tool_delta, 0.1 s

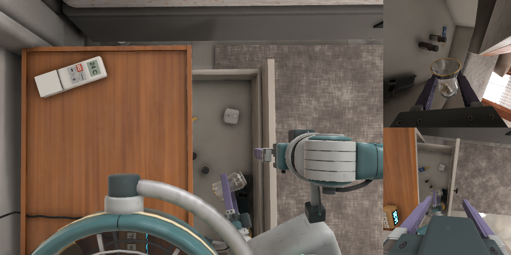R 169 669 -25, 0 100 0, 100 0 1, 80. L 95 988 -115, -14 38 91, -34 -89 32, 44. Camera 1358, 0 100 3, 100 0 0

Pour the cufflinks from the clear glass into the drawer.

R500500500 L501497501500500472495
